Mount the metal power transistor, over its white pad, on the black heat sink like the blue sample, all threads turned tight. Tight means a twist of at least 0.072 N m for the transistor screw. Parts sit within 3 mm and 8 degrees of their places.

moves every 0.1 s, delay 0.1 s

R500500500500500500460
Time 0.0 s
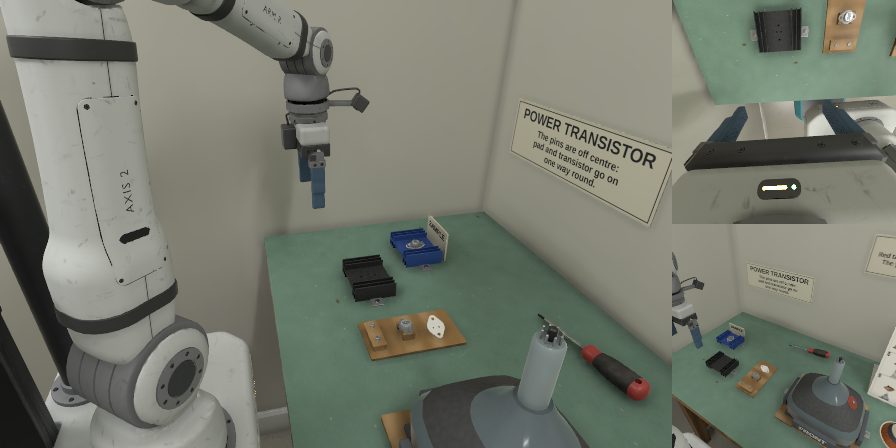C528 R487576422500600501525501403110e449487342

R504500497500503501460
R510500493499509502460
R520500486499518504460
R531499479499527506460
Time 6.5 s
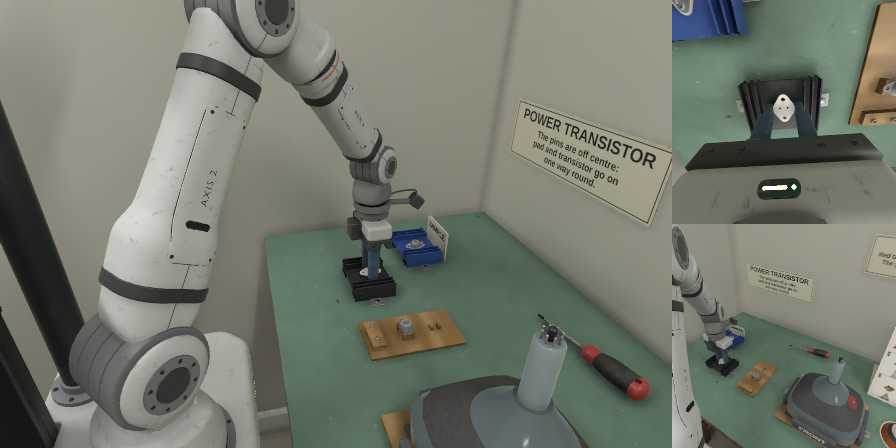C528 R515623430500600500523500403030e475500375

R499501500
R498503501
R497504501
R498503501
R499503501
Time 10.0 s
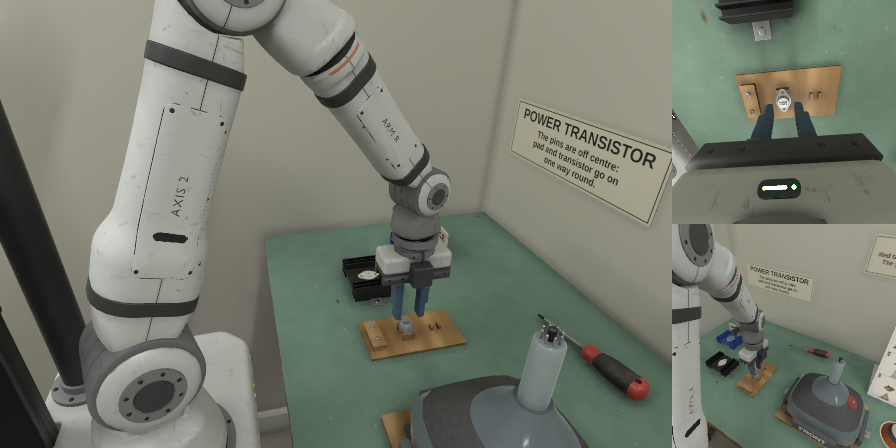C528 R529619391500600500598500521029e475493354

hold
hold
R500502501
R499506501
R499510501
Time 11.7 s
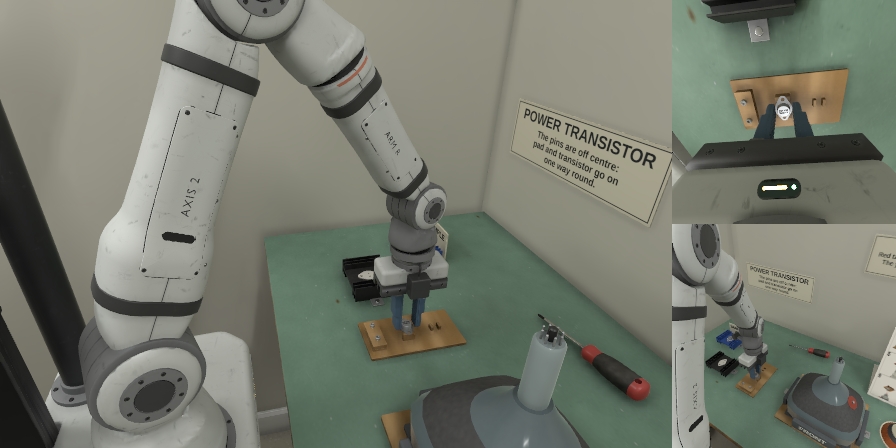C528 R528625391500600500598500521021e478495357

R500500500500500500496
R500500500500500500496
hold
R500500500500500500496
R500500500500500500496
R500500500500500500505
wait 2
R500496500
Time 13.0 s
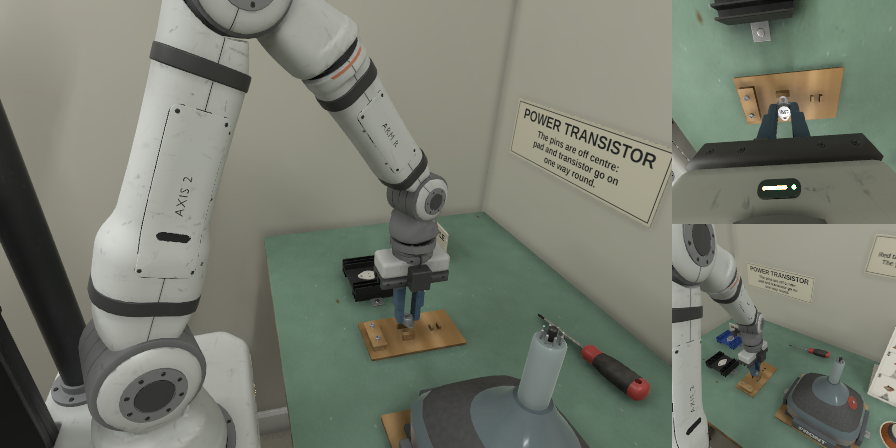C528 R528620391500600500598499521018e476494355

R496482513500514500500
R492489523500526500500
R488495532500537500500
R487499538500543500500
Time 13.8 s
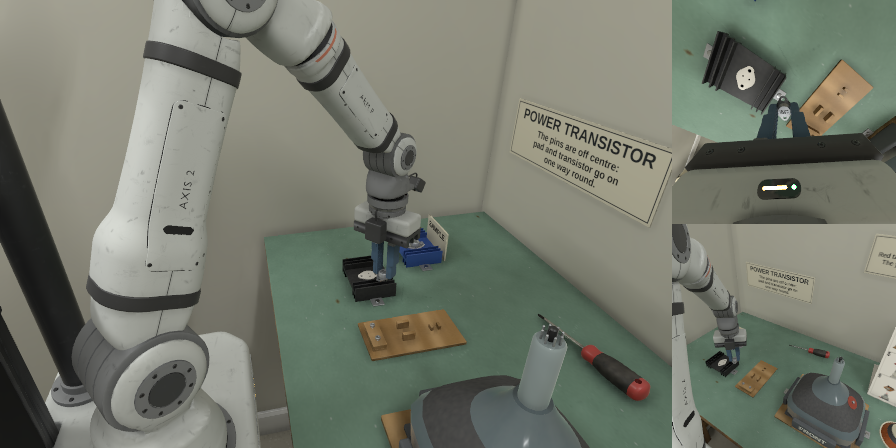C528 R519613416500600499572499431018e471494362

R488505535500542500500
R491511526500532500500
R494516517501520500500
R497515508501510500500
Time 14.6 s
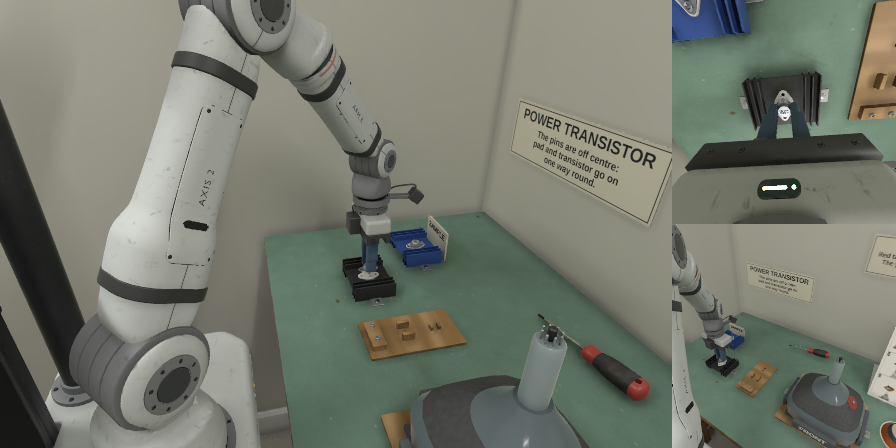C528 R514621430499600500521500402018e474500374

R500501500
R500501500500500499500
R500502500
R500502500
R501502500
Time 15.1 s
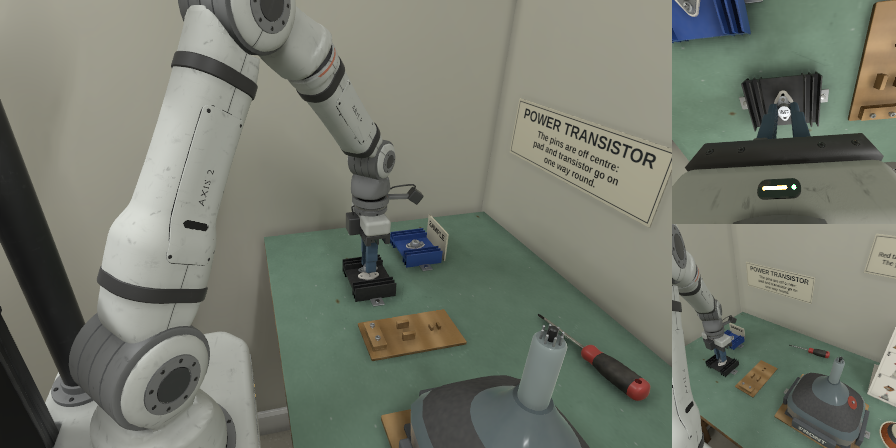C528 R514621430500600500521500402018e474500374

R501502500
R500502500
R500503500
R500504500
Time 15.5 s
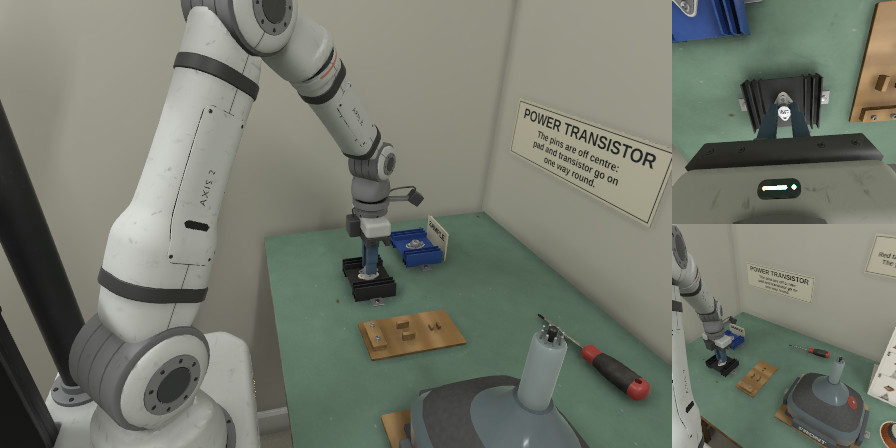C528 R514622430500600500521500402018e474500375

R500504500
R500503500
R500502500
R500502500
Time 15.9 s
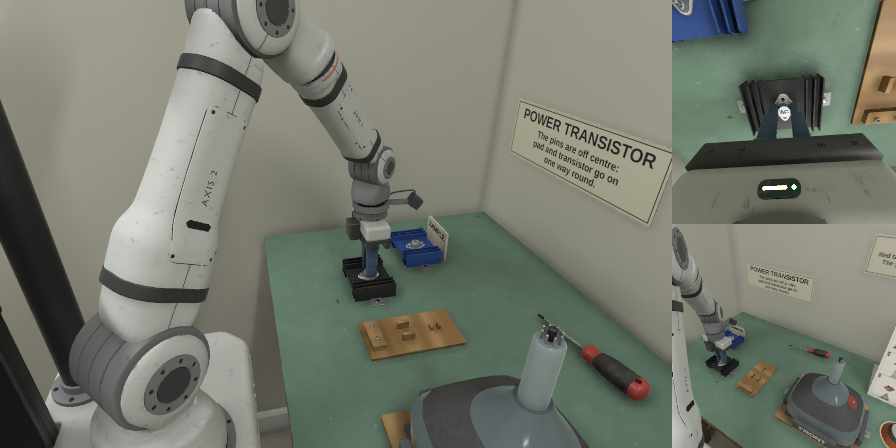C528 R514624430500600500521500402018e475501375

R500502500
hold
hold
R500501500500499500510
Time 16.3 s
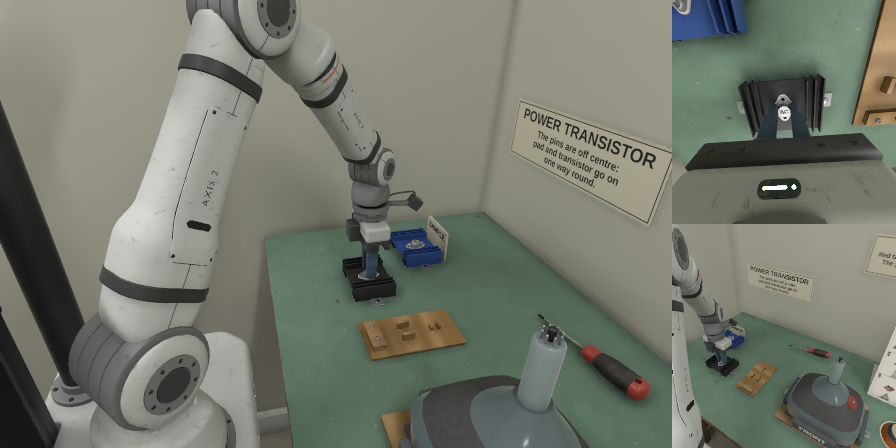C528 R514625430500600500521500402018e475501376

R500501500500499500508
R500500500500500500500
hold
R500497500
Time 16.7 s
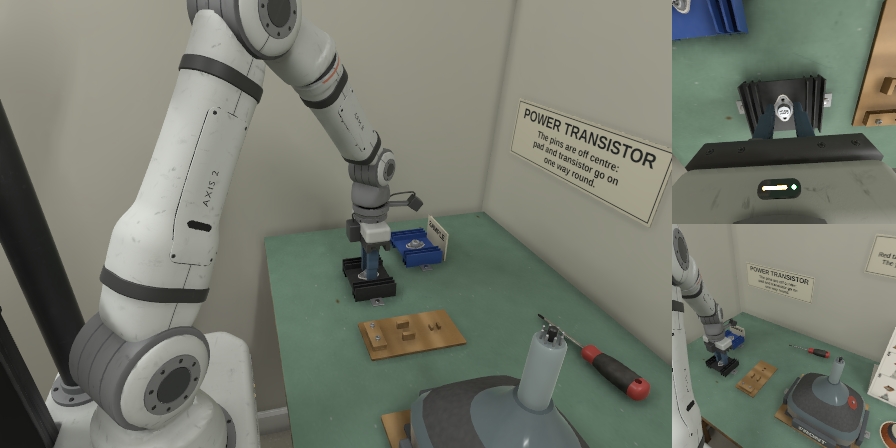C528 R514625430500600500522500402026e475501376

R500493500
R499486495500500500496
R499480485
R498481468500500500496
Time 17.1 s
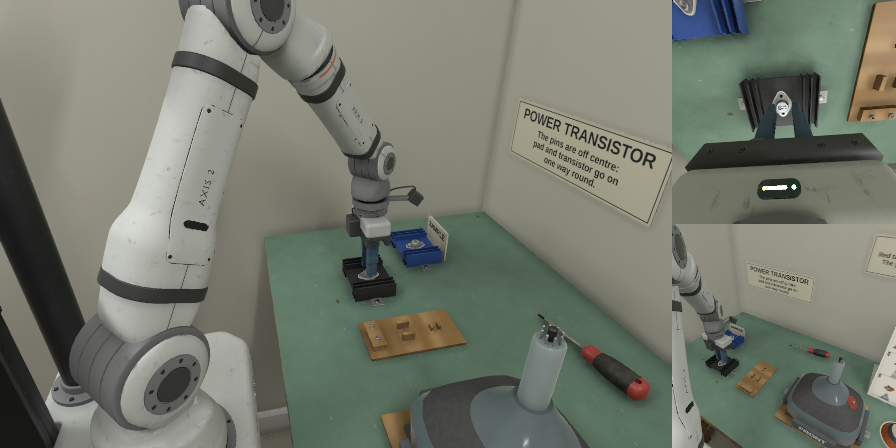C528 R514621429500600500522500402022e474500374

R497488450
R496494439
R496498436
R496503445
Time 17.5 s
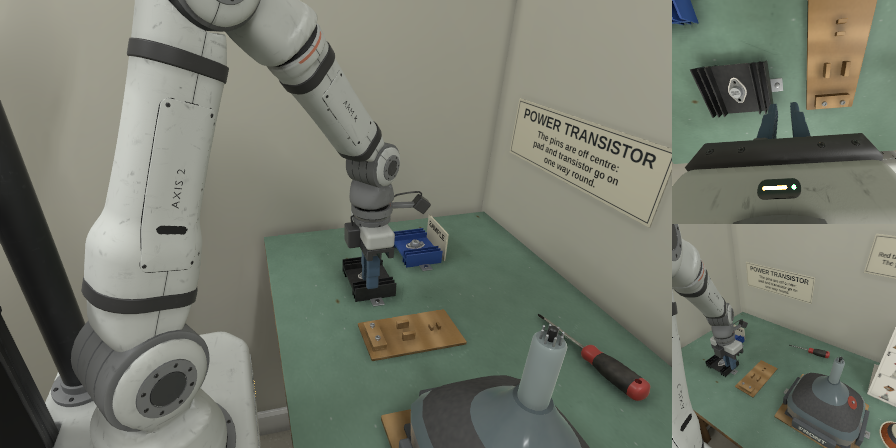C528 R513616407500600500522500402018e468493360

R497508461
R498511478499501500497
R499511491
R500508498
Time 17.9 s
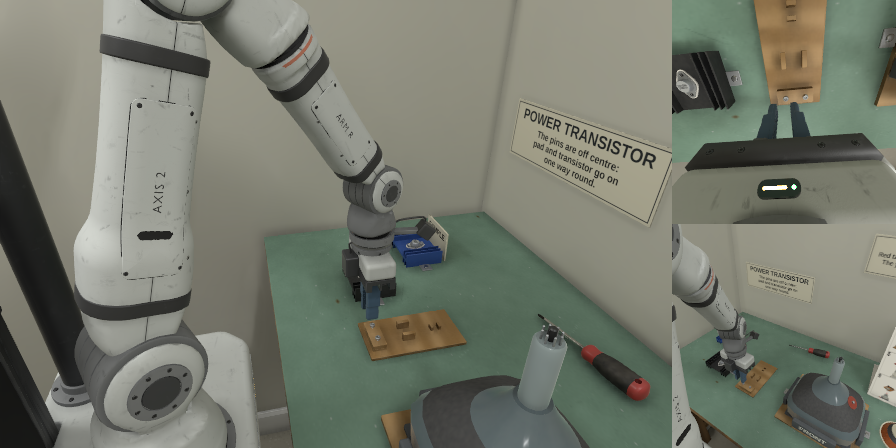C528 R512619392501600500521500402018e465490351

hold
hold
hold
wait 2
R501505500
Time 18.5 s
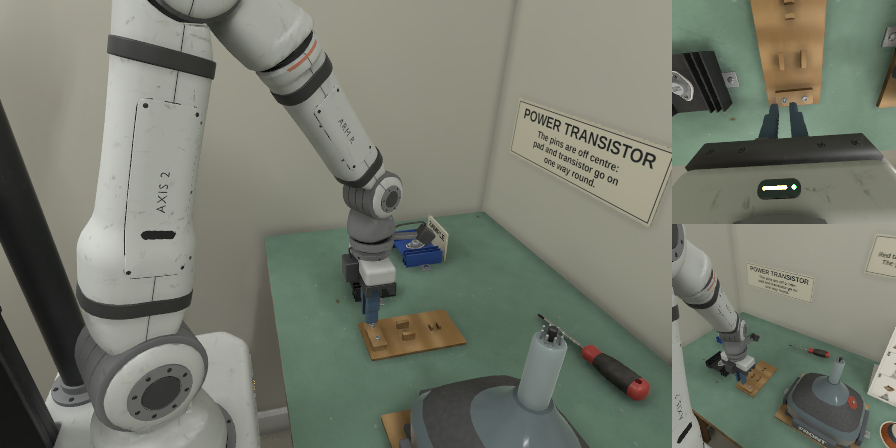C528 R512621392501600500521500402015e466491352

R501511499
R501512499500500501500
R500509499
hold
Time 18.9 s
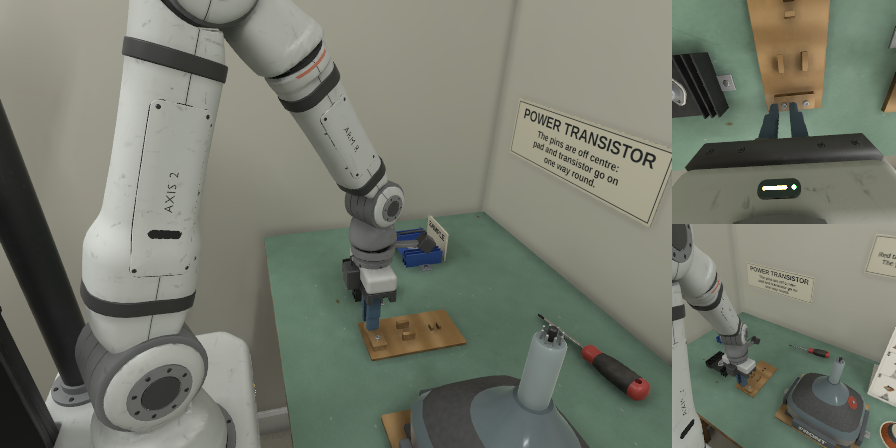C528 R513625392500600500521500402015e469492355

R499502500
hold
R500500500500499500494
hold
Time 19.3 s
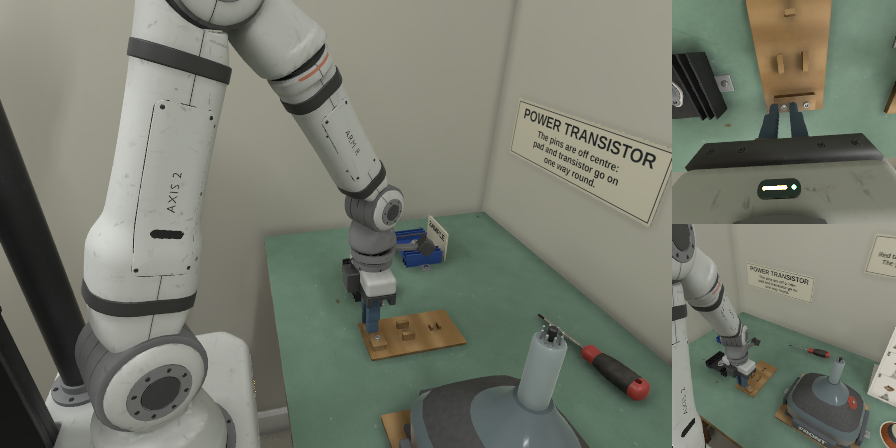C528 R513626392500600500521500402015e470492355

hold
R500500500500500500497
hold
R500500500500500500497
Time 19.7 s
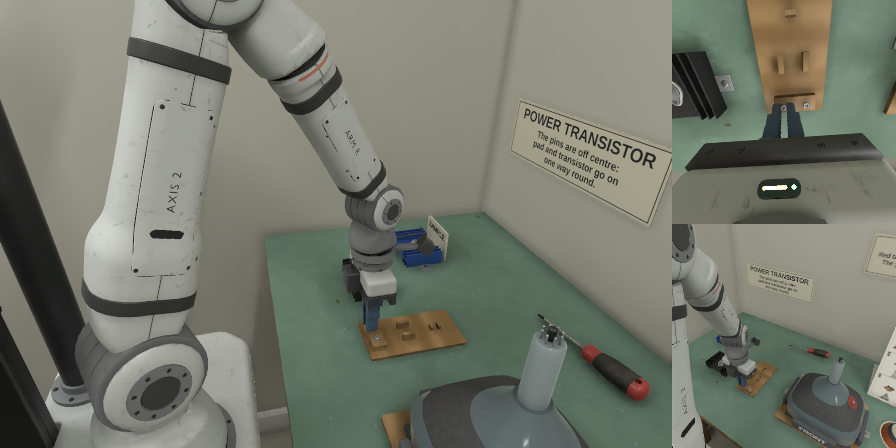C528 R513626391500600500522500402008e470492355

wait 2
R500496500
R500491500
R500484500
R500479501
R499478509
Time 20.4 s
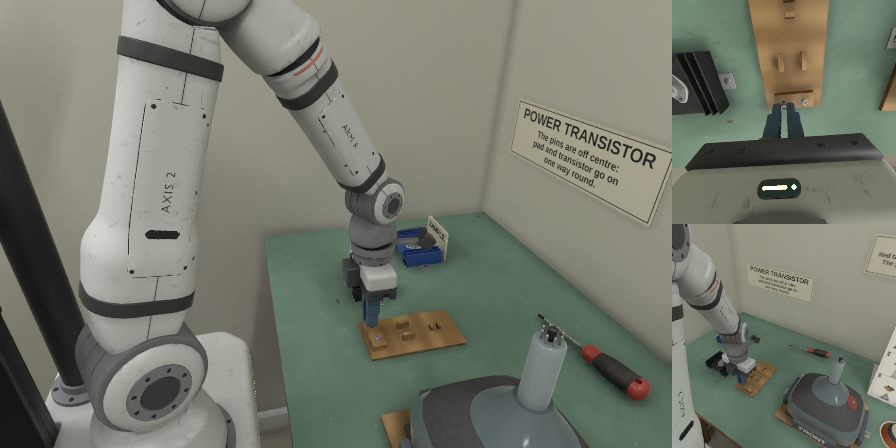C528 R513622392500600500522500402008e467491353

R498481521
R497488540
R496494556
R496501563
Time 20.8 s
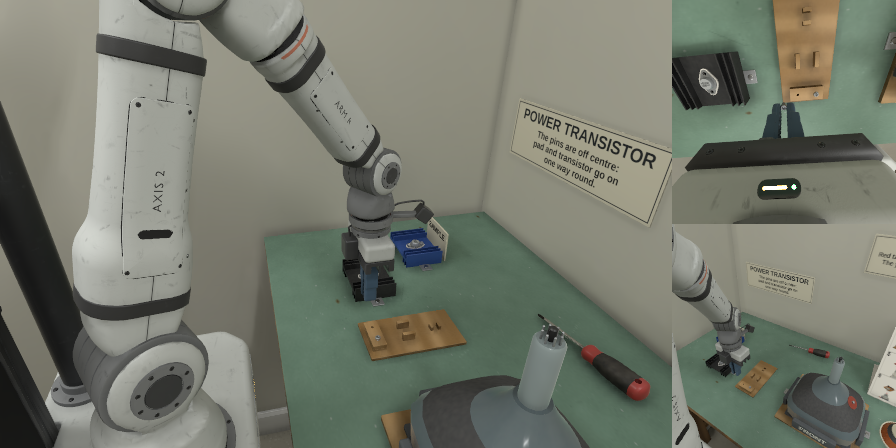C528 R512614401500600500522500402008e464491353

R496506561
R496513547501501500500
R497518530
R499516514
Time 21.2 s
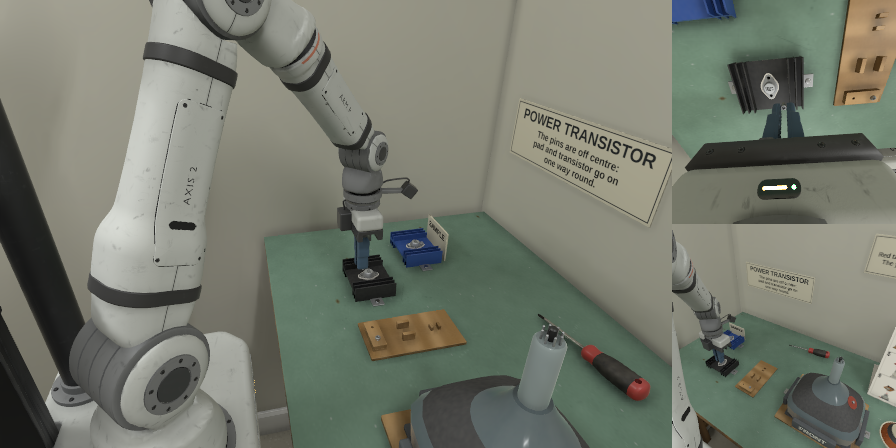C528 R509616426500600499521499402008e469496368

R500511504
R500505500
hold
R500500500
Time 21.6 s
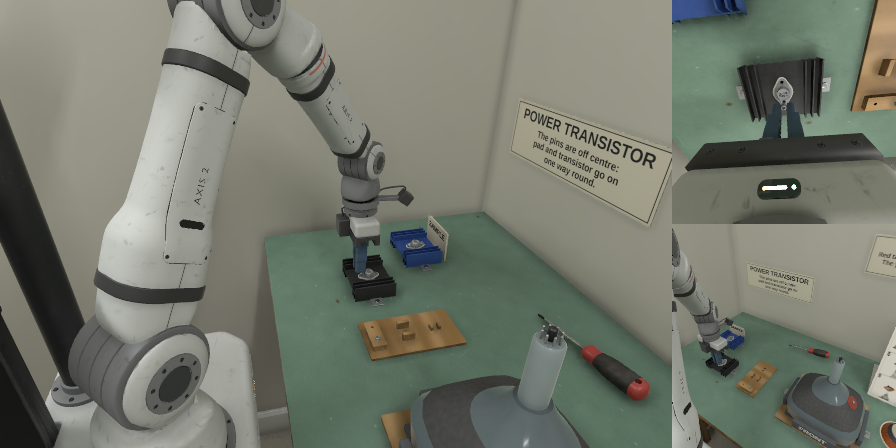C528 R509621429500600500521500402008e471498373

hold
R500500500
R500501500
R500502500
R500503500
R500503500
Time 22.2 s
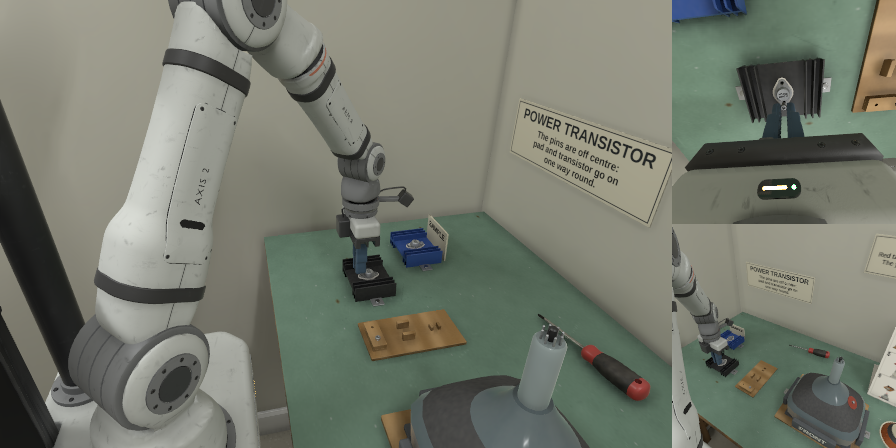C528 R509622429500600500521500402008e472499373

R500502500
R500502500
R500502500
R500502500
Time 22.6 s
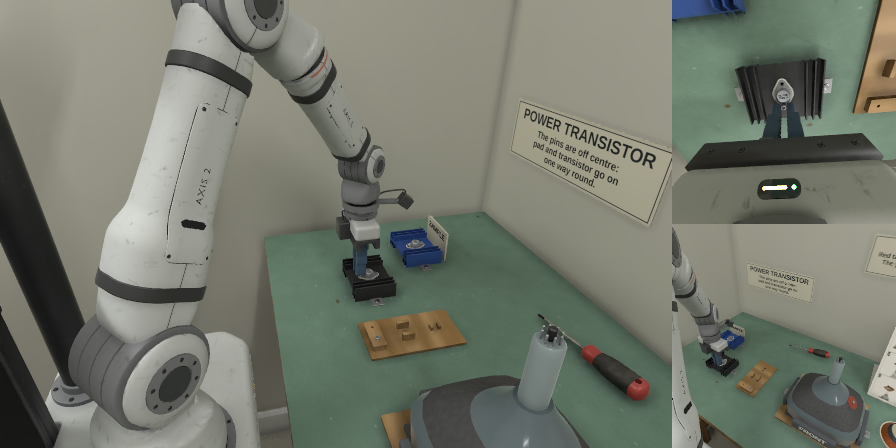C528 R509623429500600500521500402008e472499374

R500502500
R500503500
R500500500
hold
hold
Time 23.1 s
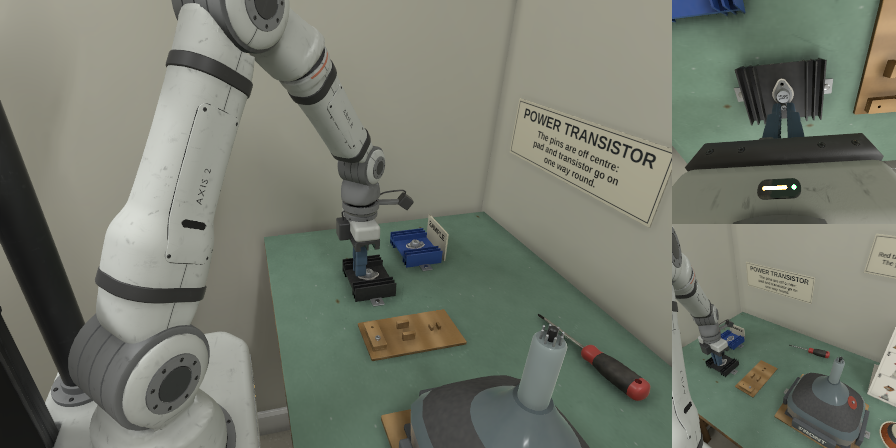C528 R509623429500600500521500402008e472499374

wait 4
R500501500
R500502500
R500503500
R500500500
hold
hold
hold
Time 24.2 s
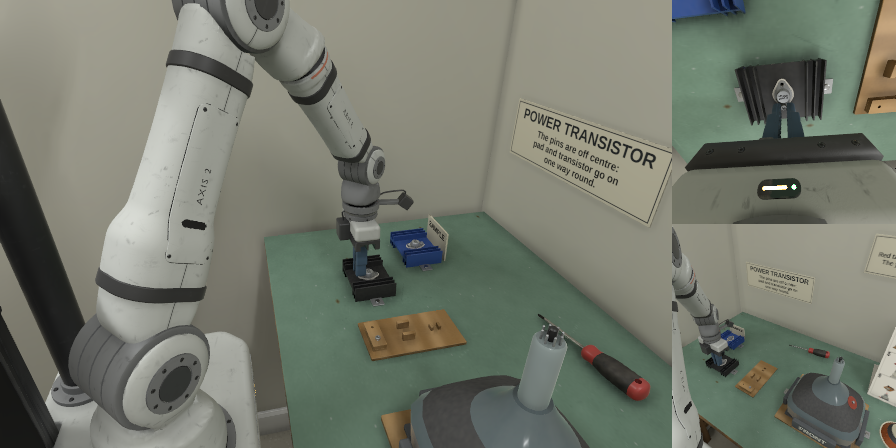C528 R509623429500600500521500402008e472499374

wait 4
R500501500
R500502500
hold
hold
hold
R500502499
hold
R499502500
hold
R500502501
hold
hold
R501502500
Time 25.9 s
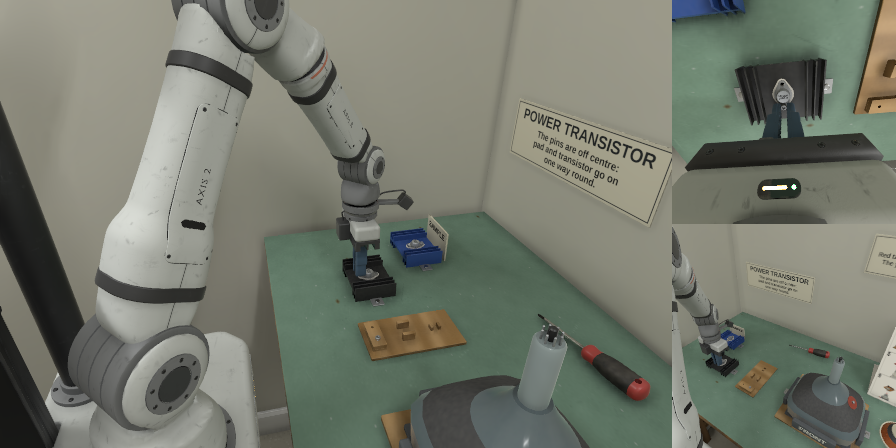C528 R509623429500600500521500402008e472499374

R502501500
hold
R500502499
R499502498
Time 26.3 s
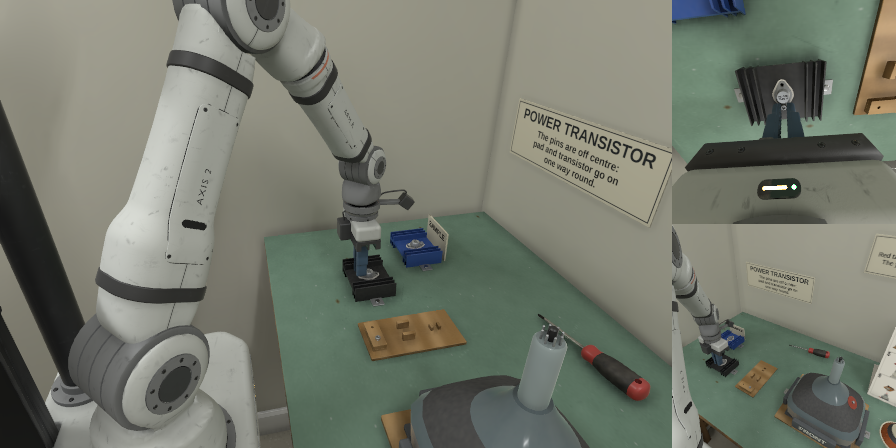C528 R510623429500600500521500402008e472499374

hold
R498502498
R497502499
hold
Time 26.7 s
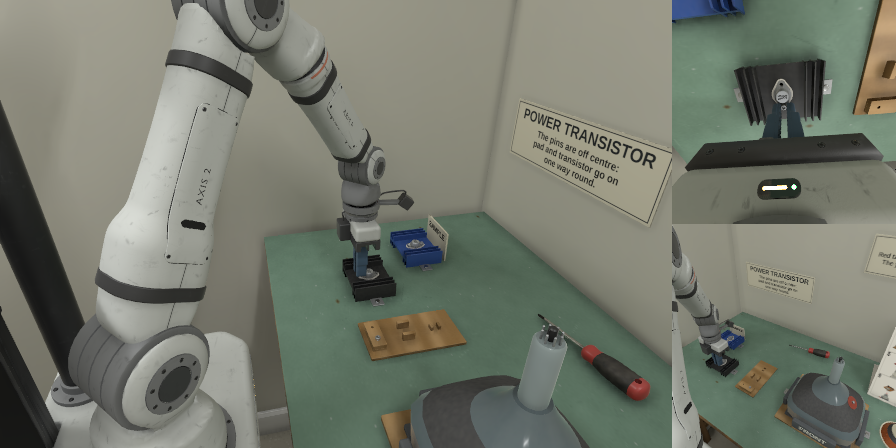C528 R509623429500600501521501402008e472499374

hold
hold
R500501500
hold
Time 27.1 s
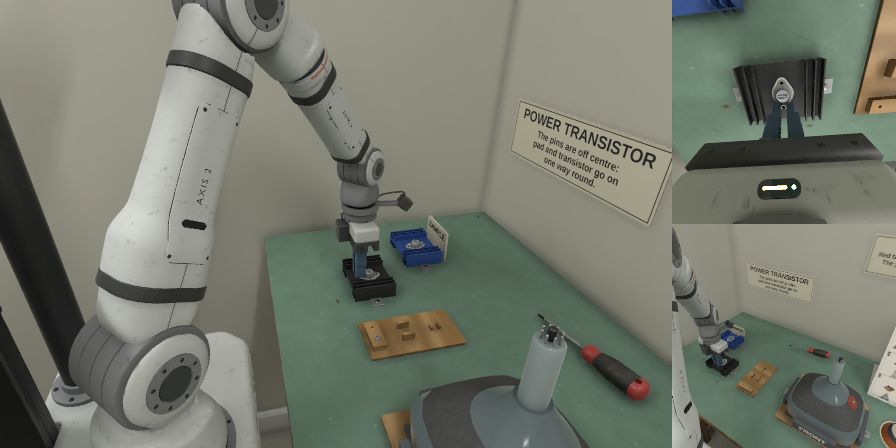C528 R509624429500600500521500402008e472499374

R500502500
hold
R500503500
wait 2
R500502500
hold
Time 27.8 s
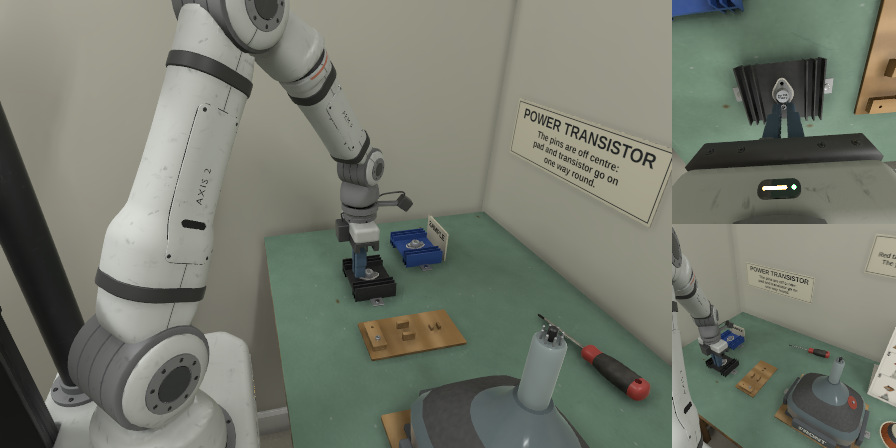C528 R509624429500600500521500402008e472499374

hold
R500501499500499499500
hold
R499502500500500500500
R500502501
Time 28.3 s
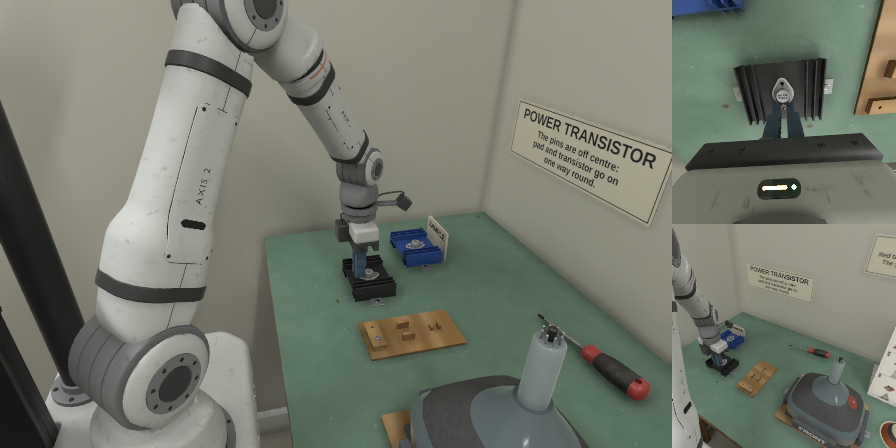C528 R509624429501600501522500402008e472499374

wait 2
R501501501
R502501501
R502502500
hold
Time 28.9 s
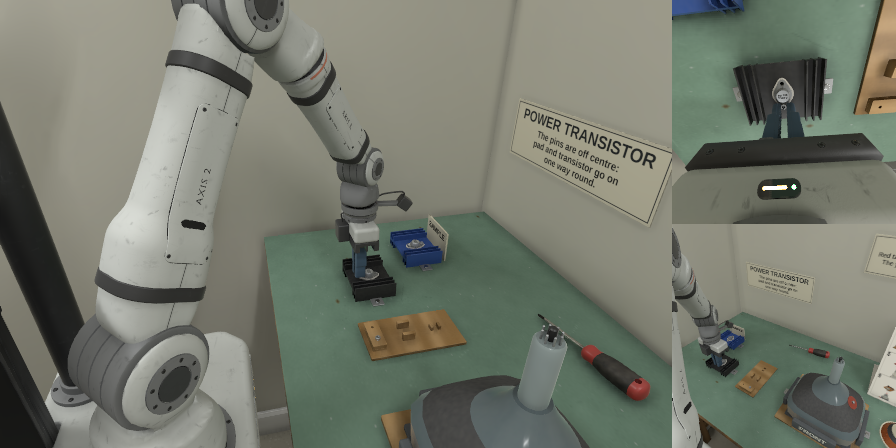C528 R509624429500600500522500402008e472499374

R502501499
hold
R501502498
hold
R500502498
R499501498
hold
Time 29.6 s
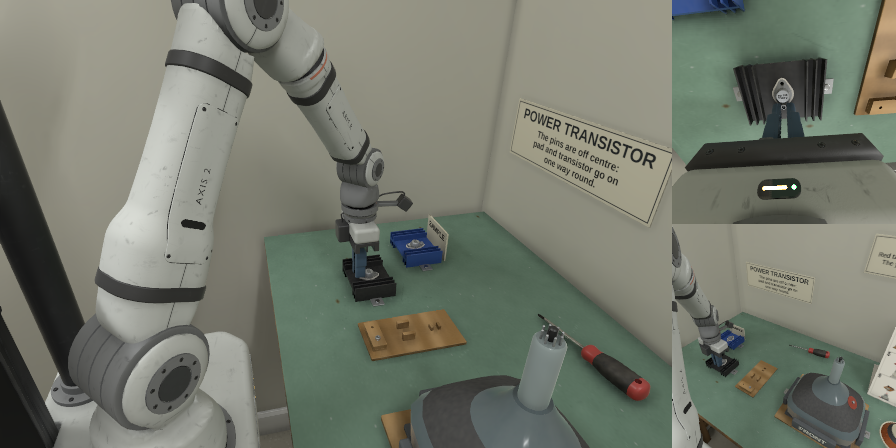C528 R509624429500600501522501402008e472499374

R498502499
R498502500
hold
R498502501
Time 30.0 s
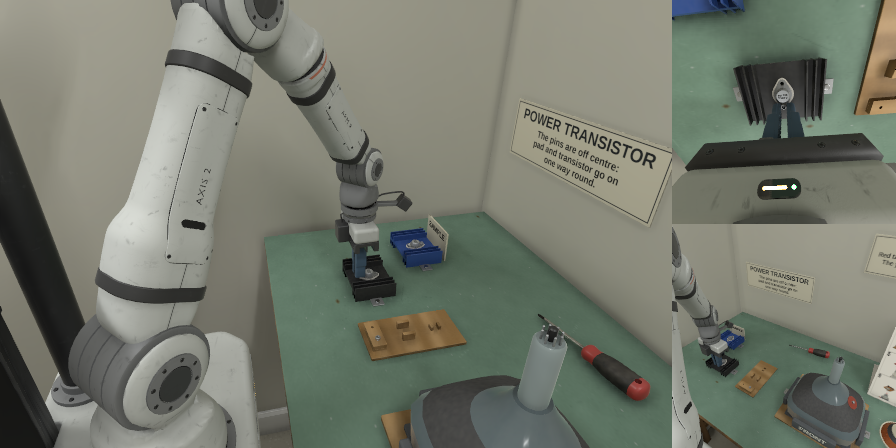C528 R509624429501600501522501402008e472499374

R498502502
hold
R500500500500500500500
hold
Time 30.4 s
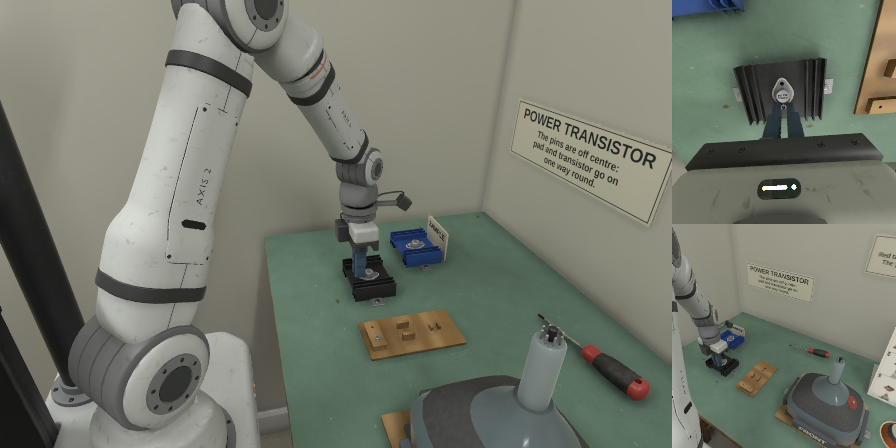C528 R509624429501600500521500402008e472499374

hold
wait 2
R500500500500500500508
hold
hold
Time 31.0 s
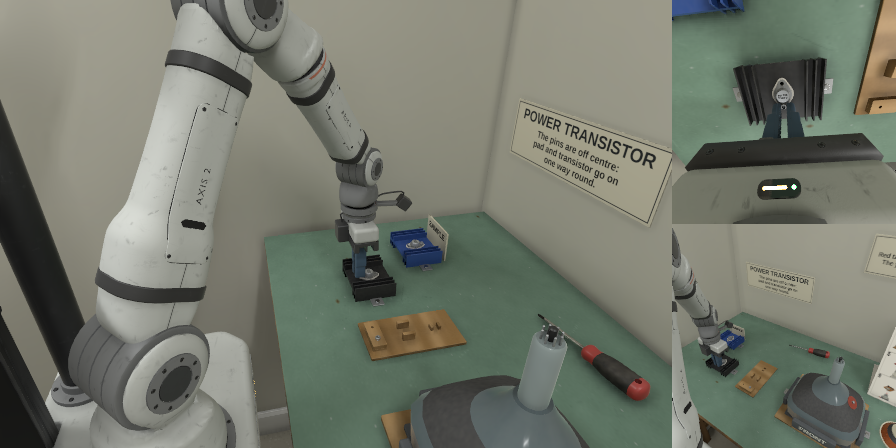C528 R509624429501600500521500402008e472499374

hold
R500499500
R500494500
R500489498500500501500
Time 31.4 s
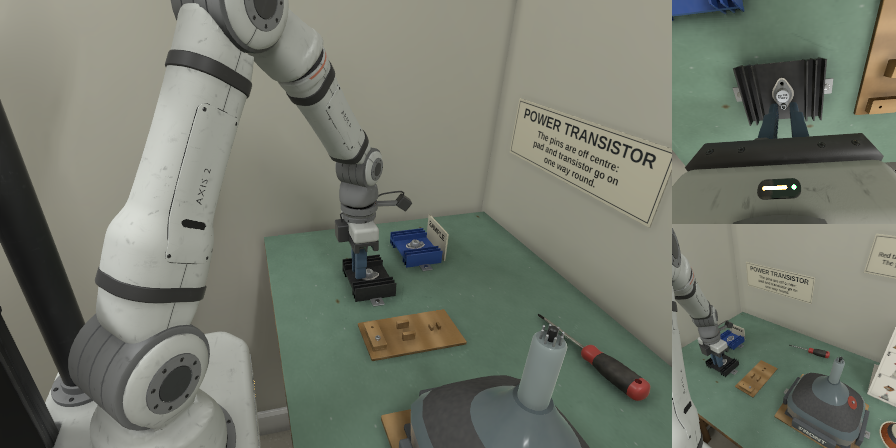C528 R509624429501600500521500402016e472499374

R501483491
R503482481
R505486465
R508493452
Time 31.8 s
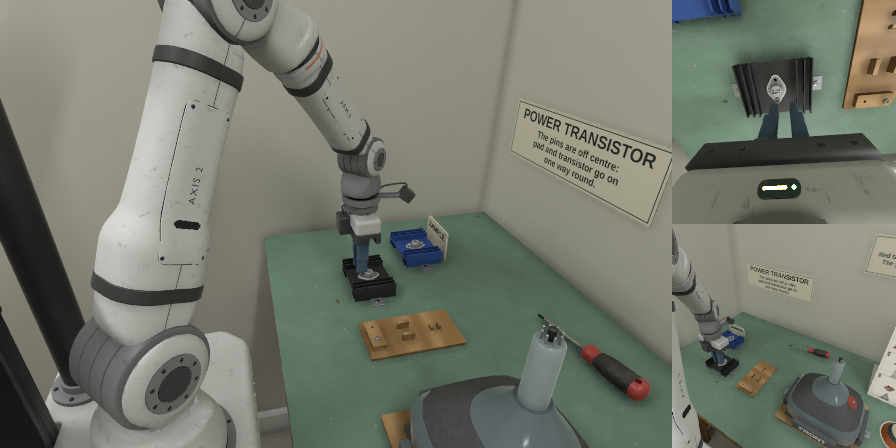C528 R509618425500600500521500402016e470496368

R509498444
R509500443
R509500444
R508501449
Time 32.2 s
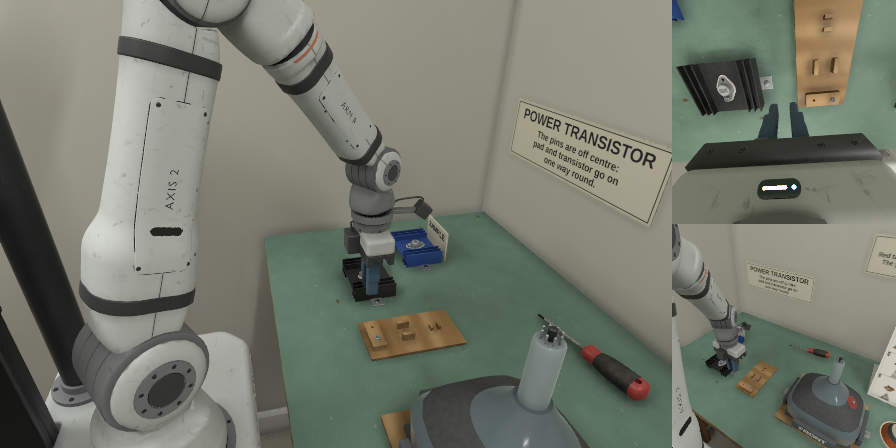C528 R514616402500600501521501402016e467491355

R506506462
R504510476
R502511489
R500509497
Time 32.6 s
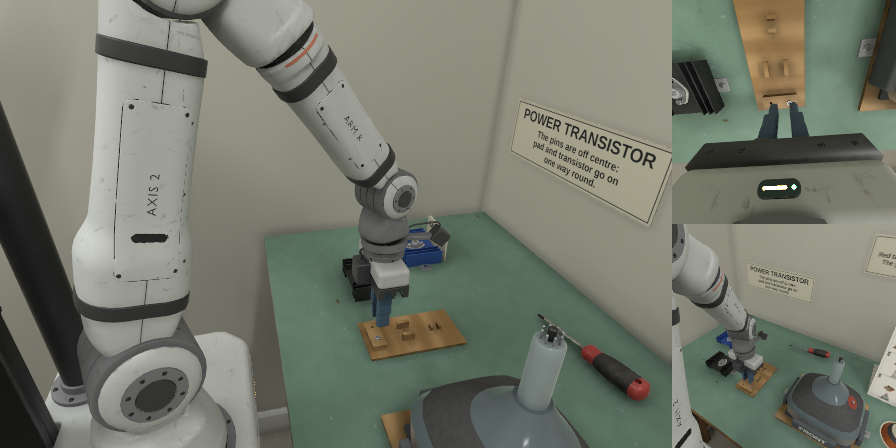C528 R517618385500600501521501402016e466490349

R500506500
hold
hold
R500500500
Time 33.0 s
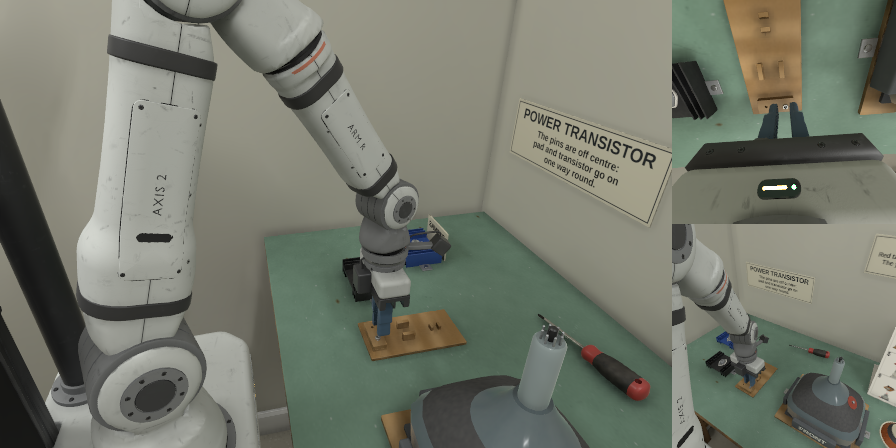C528 R517621385500600500521500402016e468491350

R500505499
R500510499
R501511499
R501509500
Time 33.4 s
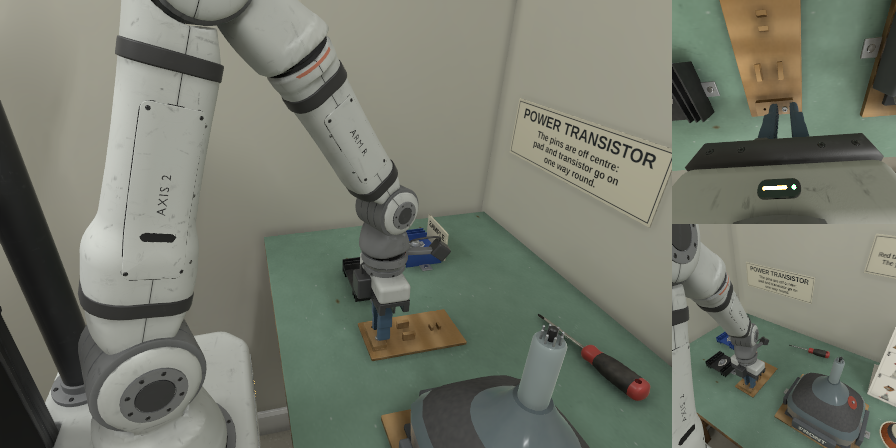C528 R517624384500600500521500402016e469491351

hold
R500501500
hold
R500500500500500501493
hold
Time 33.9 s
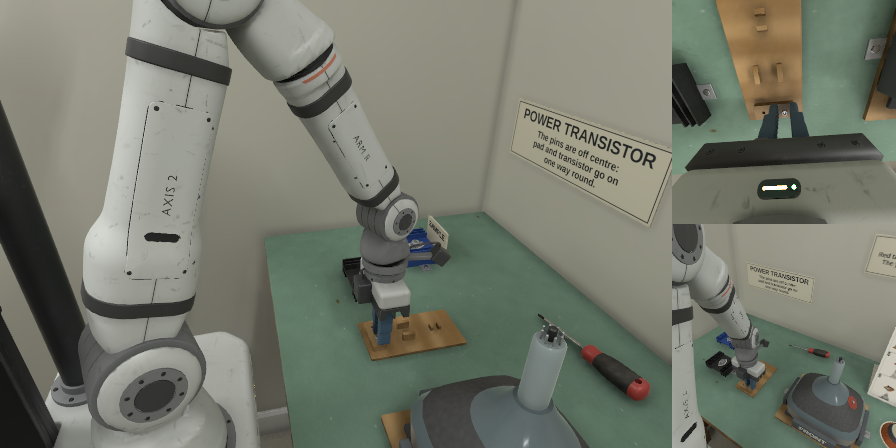C528 R517625384500600500521500402016e471492352

R500500500500500500500
hold
R500500500500500500497
hold
